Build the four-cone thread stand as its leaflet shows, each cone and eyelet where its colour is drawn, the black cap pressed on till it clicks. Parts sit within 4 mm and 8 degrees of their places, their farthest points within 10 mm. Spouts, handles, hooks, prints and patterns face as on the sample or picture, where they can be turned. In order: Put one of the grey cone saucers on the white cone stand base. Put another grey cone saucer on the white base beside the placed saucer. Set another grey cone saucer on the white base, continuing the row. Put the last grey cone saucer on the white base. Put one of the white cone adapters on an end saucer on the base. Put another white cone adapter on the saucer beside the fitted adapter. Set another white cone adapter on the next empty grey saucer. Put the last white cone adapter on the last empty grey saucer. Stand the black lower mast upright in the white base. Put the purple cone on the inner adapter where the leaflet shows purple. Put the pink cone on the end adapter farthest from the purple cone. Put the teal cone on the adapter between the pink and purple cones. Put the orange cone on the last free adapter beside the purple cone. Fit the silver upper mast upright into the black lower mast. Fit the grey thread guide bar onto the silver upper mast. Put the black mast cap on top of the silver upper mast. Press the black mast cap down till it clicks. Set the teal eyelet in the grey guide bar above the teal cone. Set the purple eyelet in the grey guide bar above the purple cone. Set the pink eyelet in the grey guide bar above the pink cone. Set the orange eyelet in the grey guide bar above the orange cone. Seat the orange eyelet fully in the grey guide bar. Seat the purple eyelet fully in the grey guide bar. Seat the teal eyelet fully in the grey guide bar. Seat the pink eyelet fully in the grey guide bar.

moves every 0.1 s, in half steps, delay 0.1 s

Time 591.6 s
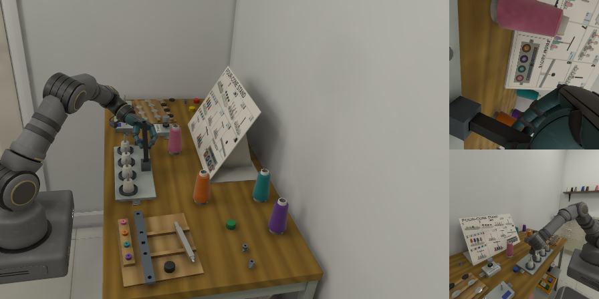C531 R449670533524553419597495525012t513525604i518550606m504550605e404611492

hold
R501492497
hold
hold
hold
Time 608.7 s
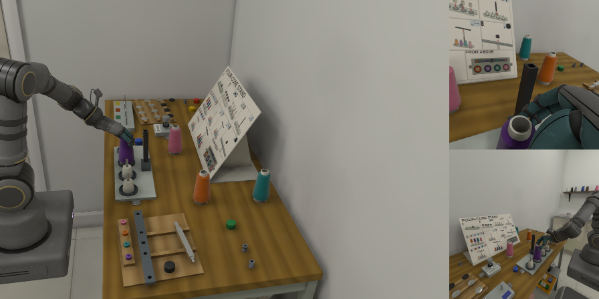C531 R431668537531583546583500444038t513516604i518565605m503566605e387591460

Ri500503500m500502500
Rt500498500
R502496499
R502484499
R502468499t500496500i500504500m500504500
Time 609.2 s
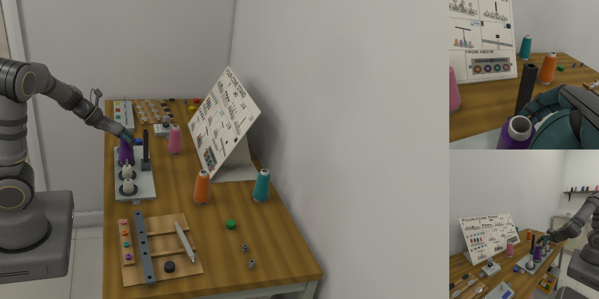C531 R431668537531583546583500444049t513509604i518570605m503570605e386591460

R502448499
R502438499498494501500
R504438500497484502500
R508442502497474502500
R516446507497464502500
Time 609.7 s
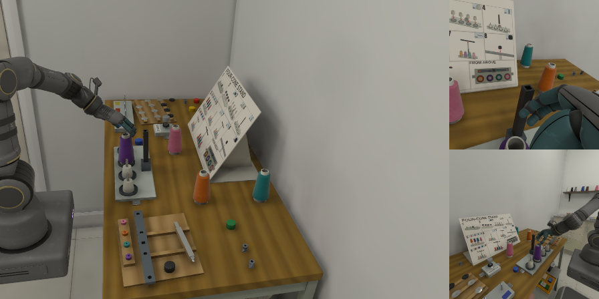C531 R431657537528584547585500448056t513505604i518574605m503574605e377590457

R523448512494458501500
R533452518494454501500
R540458523493452499500
R545466528493452499500
R549474530493452499500
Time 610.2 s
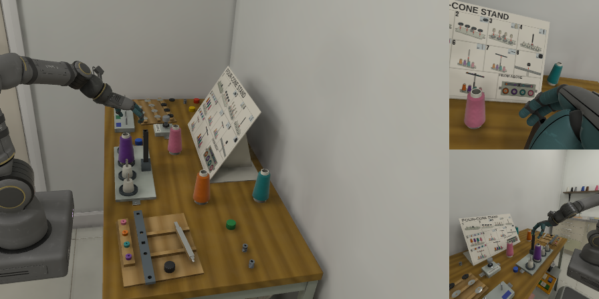C531 R436647541513586549597499476056t513505604i518574605m503574605e370591453

R552480535493452499500
R558484539495454498500
R562490541495454498500
R565494544495454498500
R565498544494452497500
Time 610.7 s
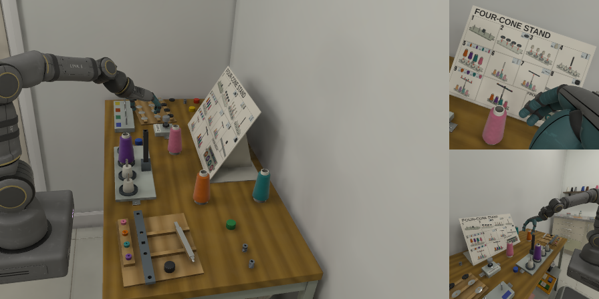C531 R447644549496588546599499510056t513505604i518574605m503574605e380590455

R565502544494452497500
R563506543494452497500
R557510541494452497500
R554514539494452497500
R549520535494454497500
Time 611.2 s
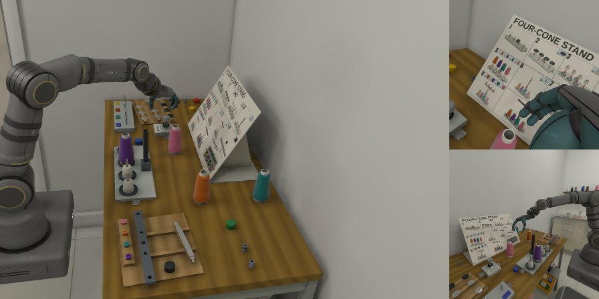C531 R459645558483591538590499543056t513505604i518574605m503574605e398594462

R545526532494454497500
R541534528494454497500
R534540524496452497500
R529546518496454497500
R521548513496458497500
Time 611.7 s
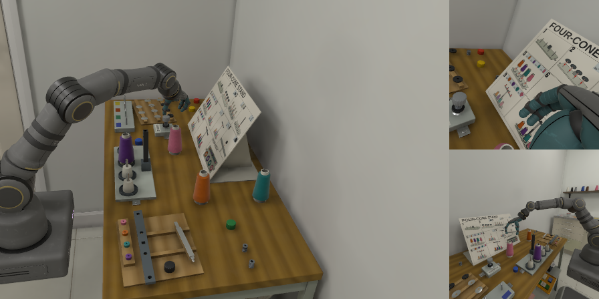C531 R468651564474593526570500571056t513505604i518574605m503574605e416603467

R514546508495464496500
R507538505498472497500
R504526503499482498500
R502514499500490500500
hold
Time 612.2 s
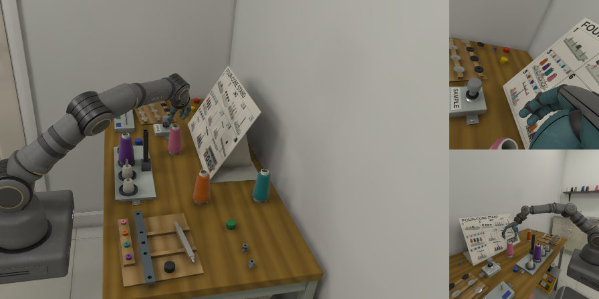C531 R470660565471594518553500585056t513505604i518574605m503574605e426613470

hold
hold
R500504500
R500514500
R499530498
R499542498
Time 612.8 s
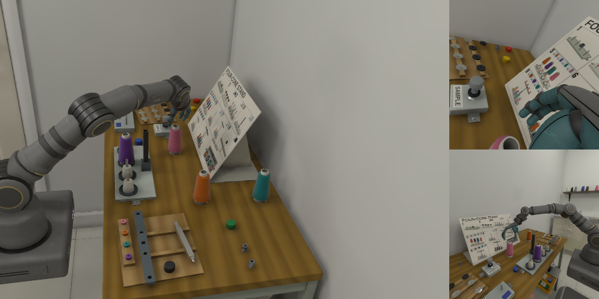C531 R470662566470594518552500585056t513505604i518574605m503574605e427614470

R501546497e512512493
R502544499e513514495
R502534499
R499524498
R499512498
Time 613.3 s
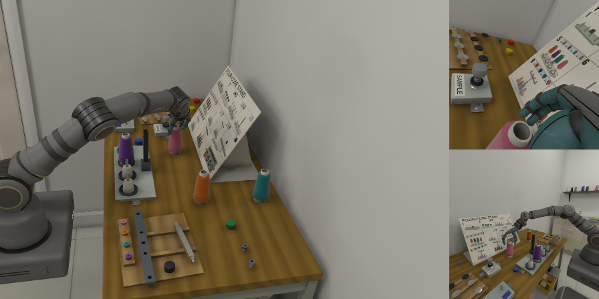C531 R470670565470594518552500585056t513505604i518574605m503574605e429616469

hold
hold
Rt500504500i500497500m501497500
Rt500509500i500492500m501492500
Rt500513500i500488500m500488500
Rt500512500i500488500m500488500
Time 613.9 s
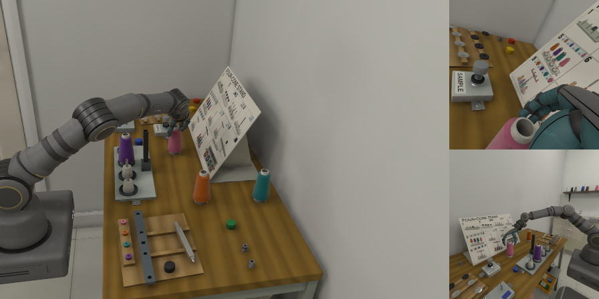C531 R470672565470594518552500585051t513508604i518571605m504571605e429616469

Rt500502500i500498500m500499500
Rt500509498i499495499m500498499
Rt501519495i499490497m500496498
Rt502523494i499485497m500492498
R502496499
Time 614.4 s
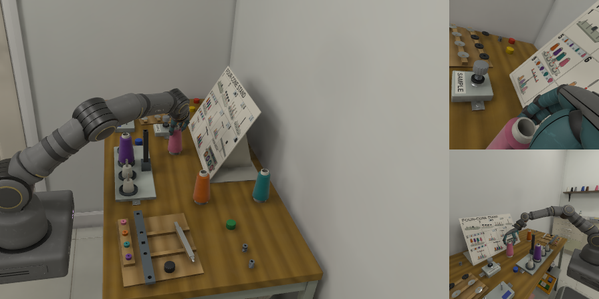C531 R470672565470594518552500585032t513518604i518562605m503564605e429616469

R502486499t502522494i499484496m500490498
R502468499
R499436498501494497500
R499404498501488497500t502524493i500485496
R499378498500484500500
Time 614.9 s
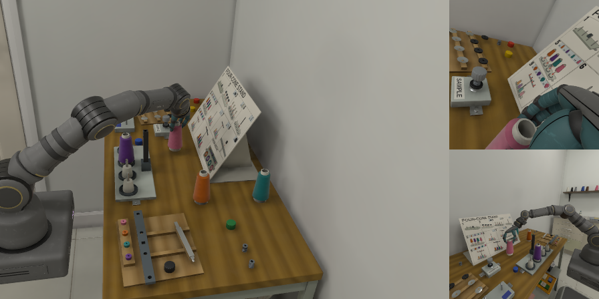C531 R470666565471594517551500586032t513518604i517561605m503562605e428615469

R499364498500480500500
R497358490500478500500
R491358480500476500500
R483370457500476500500
R473386435501474502500
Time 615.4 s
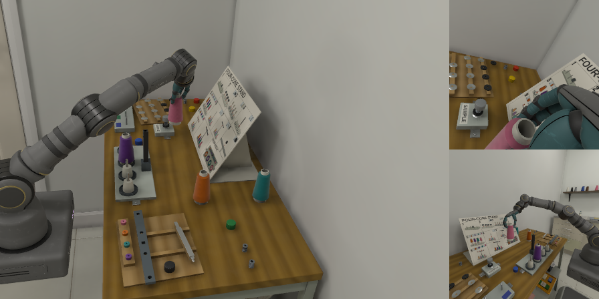C531 R469637564469594513537500593031t513518604i518561605m503562605e426617475

R463410408501474502500
R454432388501474502500
R448460373500476500500
R442480367498476501500
R441494366498478501500e434436381
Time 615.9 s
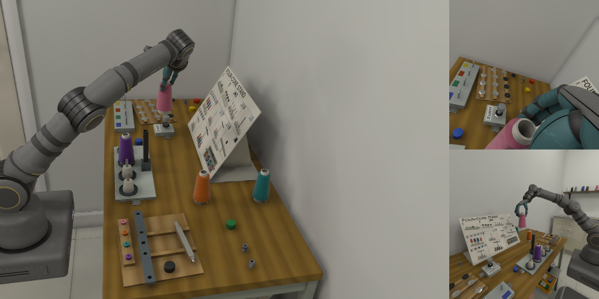C531 R461621544467594508520499598031t513518604i518561605m503562605e423608465

R441500366498478501500
R442508367498478501500
R443516372498478501500
R446536379498476501500
R452556389498476501500e409470489
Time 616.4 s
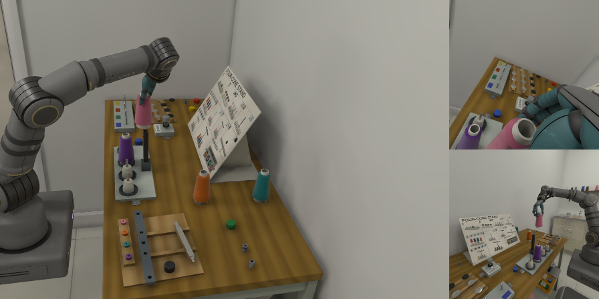C531 R448622516467594502504499600031t513518604i518561605m503562605e406596445

R461582409499474503500e435482495
R470600430497476504500
R481610453499478503500
R488606470498480501500
R494588485498486501500
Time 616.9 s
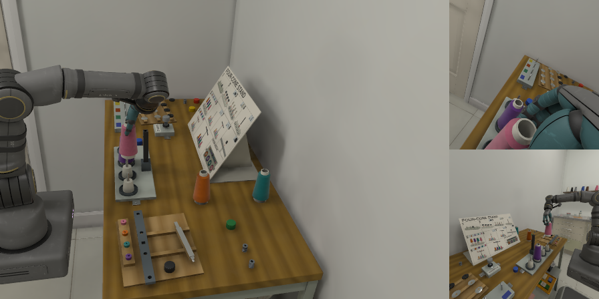C531 R441640500466594496487500599031t513518604i518561605m503562605e393592442

R499564494498490501500
R501536497
hold
hold
hold
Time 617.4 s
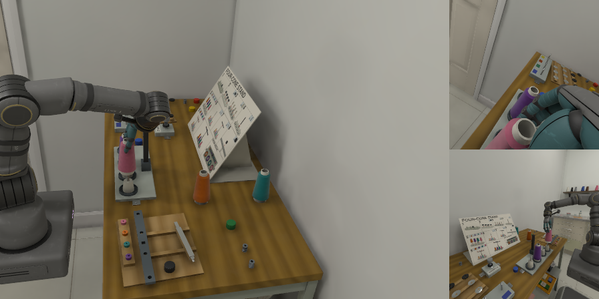C531 R441651499466594493481500598031t513518604i518561605m503562605e398593439

R500498500502500495500
R498502501502500492500
R497508499t501524493m501491497
R497518499
R500532500
R502546499
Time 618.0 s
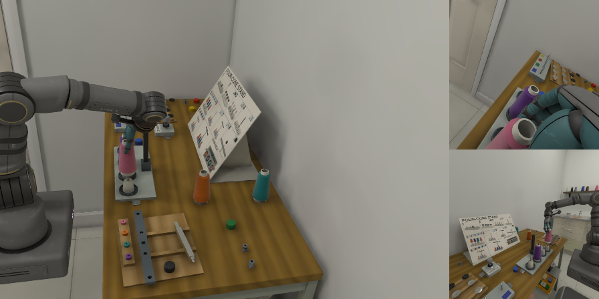C531 R440652499470595494481500598031t512518604i518561605m503562605e395593440

R502556499
R502558499
R500554500
R502546499
R502534499
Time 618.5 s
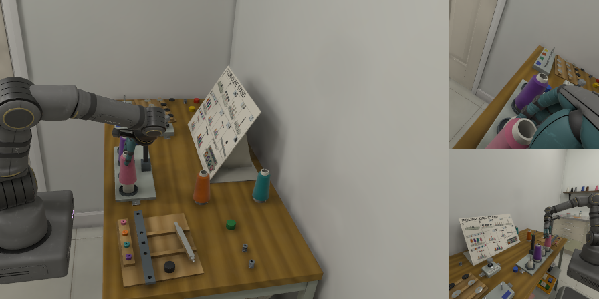C531 R440663499469595494481500598031t512518604i518561605m503562605e400594437

R502522499
hold
R500504500
hold
hold
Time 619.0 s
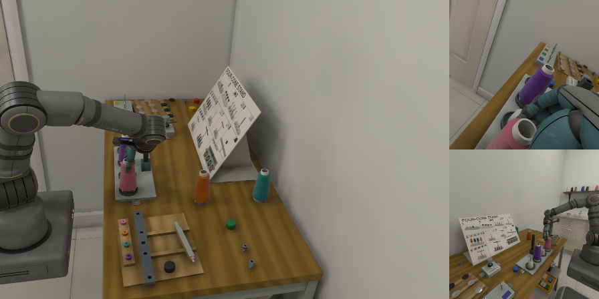C531 R440668499470595494481500598031t512518604i518561605m503562605e402595436

Rt502519495i499488497m501493498
Rt501507498i500495499m500497499
Rt500499500i500501500m500501500
Rt500499500
Rt500499500i500502500m500502500
Rt500499500i500502500m500502500
Rt500495500i500505500m500505500
Rt500492500i500507500m500507500
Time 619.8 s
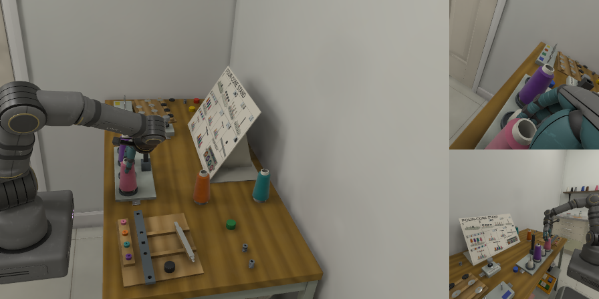C531 R440668499470595494481500598037t512515604i518564605m503565605e402595436

Rt500494500i500505500m500504500
Rt501497500
R502498499
R502488499
R500476500t500499500i499502500m500501500
R500456500t500496500i499505500m500504500
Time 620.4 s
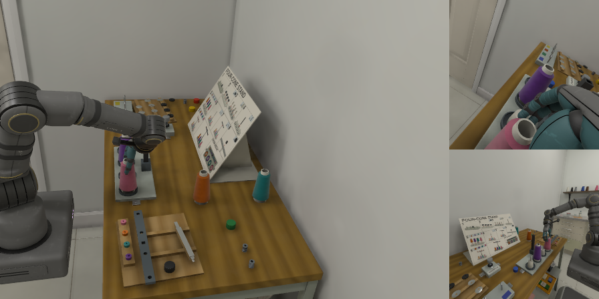C531 R440667499470595494481500598049t513509604i518569605m503570605e402595436

R502444499
R513442499499504494500i500503500
R530450500499510487500
R563466502500516479500
R592478506499520473500
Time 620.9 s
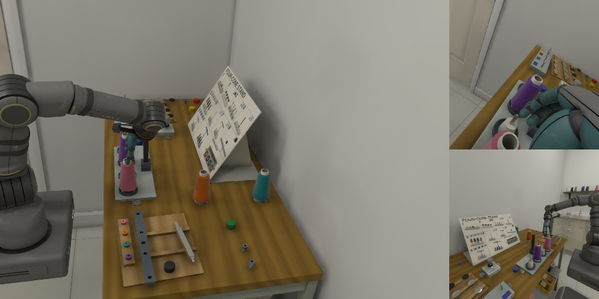C531 R442657499473596494483501599056t513505604i517574605m503574605e397593439

R618488507497522470500
R630494508493524467500
R635498508493526467500
R636500509495526466500
R636502509495526466500
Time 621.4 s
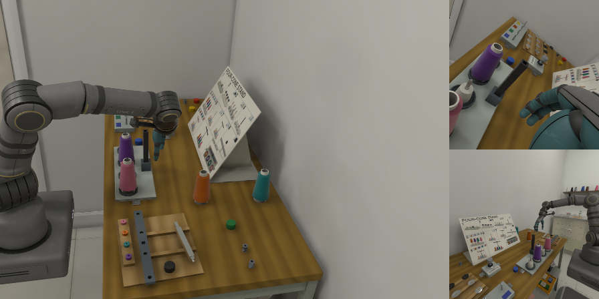C531 R465654500492600494499506600057t513505604i518574605m503574605e405596439

R636500509495524466500
R636500509494524464500
R636500509494524464500
R636502509494526464500
R636502509495526466500
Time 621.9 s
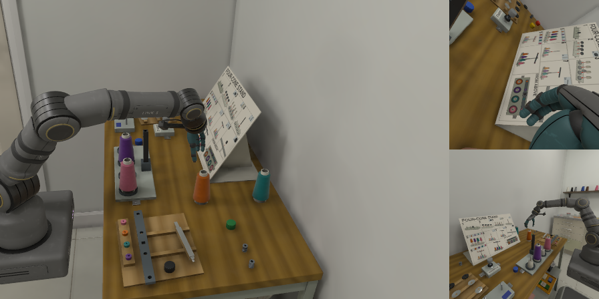C531 R494654502514599490518507598057t513505604i518574605m503574605e418602442

R636502509495524466500
R636500509494524464500
R634502510494524464500
R632504511494526464500
R618514510493524467500
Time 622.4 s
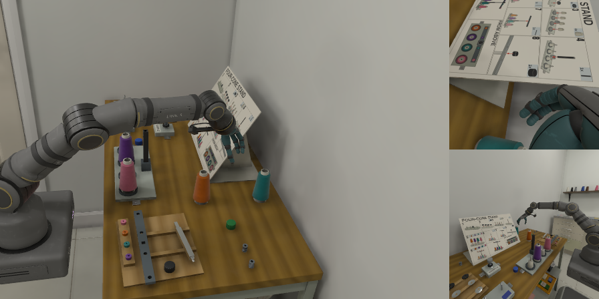C531 R523654504534592482537505593057t513505604i518574605m503574605e430613452

R601524508494522469500
R569530505493518474500
R540532503494514481500
R517522502
hold
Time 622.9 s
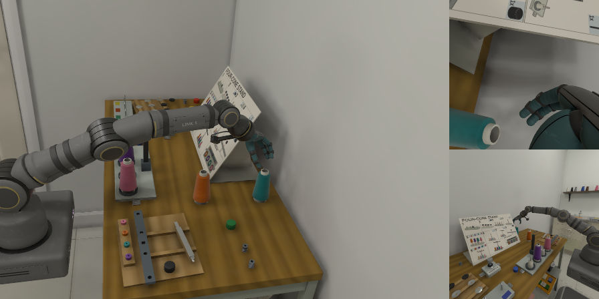C531 R542658505548583472551500586057t513505604i518574605m503574605e437626463

R502504499
hold
hold
hold
R499506498
R499514498
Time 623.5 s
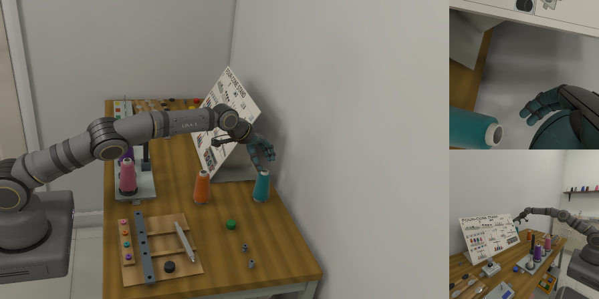C531 R543660505549582470552500585057t513505604i518574605m503574605e437626464

R500530496
R500544496
R501548497
R499546498
R500534500
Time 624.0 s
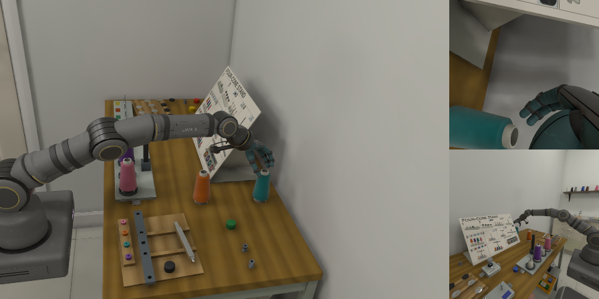C531 R543667505549582470552500585057t513505604i518574605m503574605e437625462

R499526498
hold
hold
R500500500
hold
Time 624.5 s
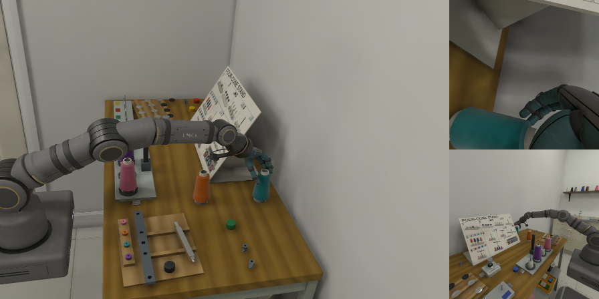C531 R543672505549582470552500585057t513505604i518574605m503574605e437626462

Rt500507500i500494500m500494500
Rt500512500i500488500m500489500
Rt500513500i500488500m500488500
Rt500508500i500492500
Rt500506499m500498499
Rt501514497i500492498m500497498
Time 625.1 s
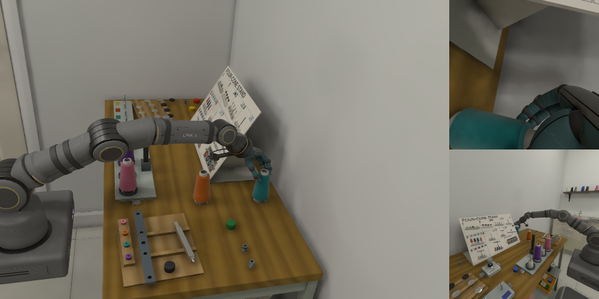C531 R543672505549582470552500585035t513515605i518563605m503563605e437626462

Rt502523494i500487497m500494498
Ri500486496
R499492498t502523494i499484496m501491498
R499480498i499483496
R497452499500504500500
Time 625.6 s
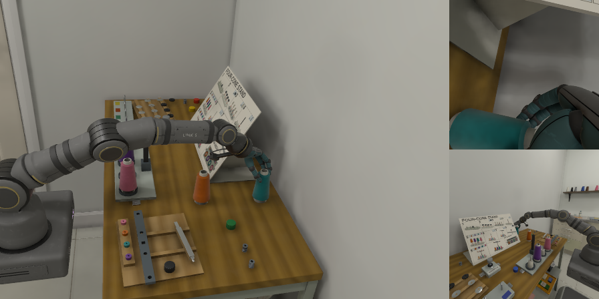C531 R543672505549582470552500585032t512517604i518562605m503562605e437626462

R494422501500512500500t503524493
R481396503500520500500
R464382506500526500500
R437386510500528500500
R411402513500530500500
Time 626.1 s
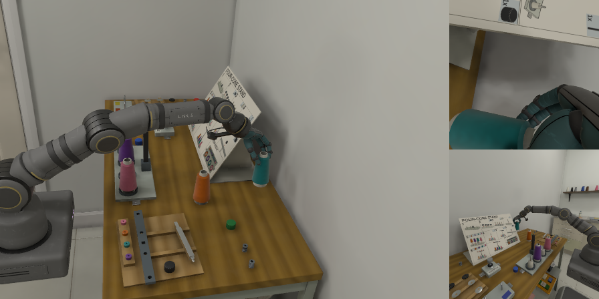C531 R539654505545582465561500579032t513517604i518562605m504562605e434622465

R387428515500530500500
R374454515500530500500e400408496
R365476516500528500500
R360492516500526500500
R358498517498524501500
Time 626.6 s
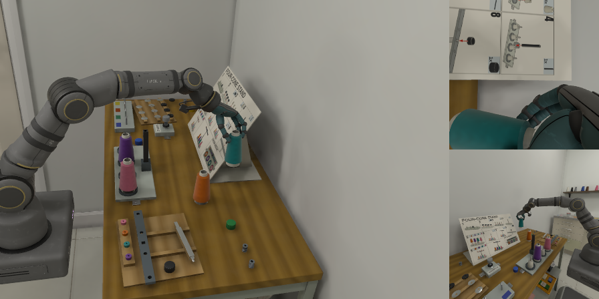C531 R515642509538582457576499565032t513517604i518562605m504562605e416603466

R357500518498524501500
R358500520499524503500
R358500520501524502500
R359500519501524502500
R359500519501524502500
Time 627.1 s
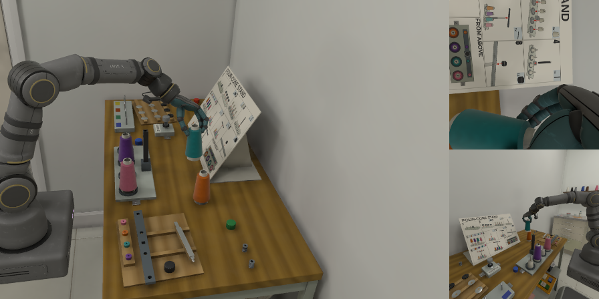C531 R485642512530582451586499550032t513517604i518562605m504562605e398594464

R359500519498524501500
R358502520499524503500
R359504519498524501500
R361508518499524503500
R373518518499524503500
